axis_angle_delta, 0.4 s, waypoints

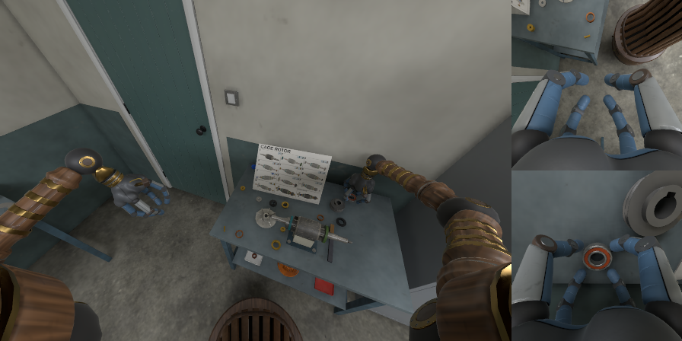R 727 -596 30, 0 0 -100, 91 42 0, 72, tips 0 -46 179, 46 0 179, 0 46 179, -45 0 179. L 495 398 284, 0 -43 -91, -81 -53 25, 48, tips 0 33 179, 33 0 179, 0 -34 179, -33 0 179. Base. Head 0 46. Camera 116 0 894, 69 0 -72, 0 -100 0

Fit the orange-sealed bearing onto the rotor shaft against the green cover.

right position: 0.1 0.0 -1.0; rotation: -0.83 -0.54 -0.13 0.2; gripper: 7.2; thumb: 0.0 0.0 0.0; index: 0.0 0.0 0.0; middle: 0.0 0.0 0.0; ring: 0.0 0.0 0.0
left position: 0.0 0.0 0.0; gripper: 4.7; thumb: 0.0 0.0 0.0; index: -0.1 0.0 0.0; middle: 0.0 0.0 0.0; ring: 0.0 0.0 0.0
base: 0.0 0.0 0.0
head: -0.1 0.2
